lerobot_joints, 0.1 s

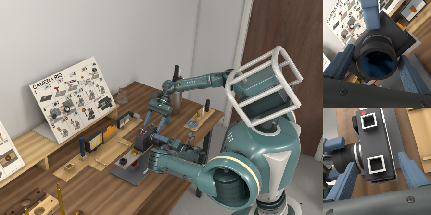R joints 97 37 -111 71 -36 59 -77, 564 -123 170, -1 68 -74, 100 2 1, 66. L joints 74 -9 -120 86 -10 -104 -125, 503 -90 132, 100 3 1, 2 -45 -90, 70. Torso joints 335. Base. Camera -154 1004 1120, 43 -73 -53, -84 -54 5
{"right_j1.pos": 96.8, "right_j2.pos": 37.0, "right_j3.pos": -111.2, "right_j4.pos": 71.3, "right_j5.pos": -36.5, "right_j6.pos": 58.7, "right_j7.pos": -76.8, "right_grip.pos": 60, "left_j1.pos": 73.5, "left_j2.pos": -8.6, "left_j3.pos": -120.1, "left_j4.pos": 86.5, "left_j5.pos": -9.7, "left_j6.pos": -103.6, "left_j7.pos": -125.4, "left_grip.pos": 63, "t1.pos": 334.8, "forward.pos": 0.0, "left.pos": 0.0, "turn_left.pos": 0.0}

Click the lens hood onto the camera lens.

{"right_j1.pos": 98.4, "right_j2.pos": 39.0, "right_j3.pos": -110.7, "right_j4.pos": 71.6, "right_j5.pos": -36.5, "right_j6.pos": 61.2, "right_j7.pos": -76.8, "right_grip.pos": 60, "left_j1.pos": 73.1, "left_j2.pos": -8.5, "left_j3.pos": -120.2, "left_j4.pos": 90.2, "left_j5.pos": -10.1, "left_j6.pos": -106.7, "left_j7.pos": -125.4, "left_grip.pos": 63, "t1.pos": 334.9, "forward.pos": 0.0, "left.pos": -0.1, "turn_left.pos": 0.0}
